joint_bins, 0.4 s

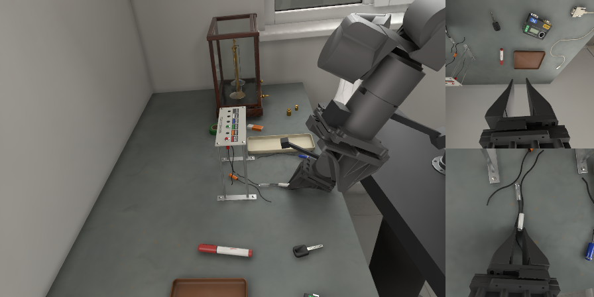R joints 53 27 127 17 116 -108, 357 -89 795, 43 -15 -89, -35 -94 -2, 14. L joints 15 -4 84 71 97 13, 367 230 1090, 50 0 -87, 0 100 -1, 25. Camera 554 592 1445, -1 -81 -58, -99 9 -11

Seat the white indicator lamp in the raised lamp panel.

128 128 128 128 128 128 34 128 128 128 128 128 128 85
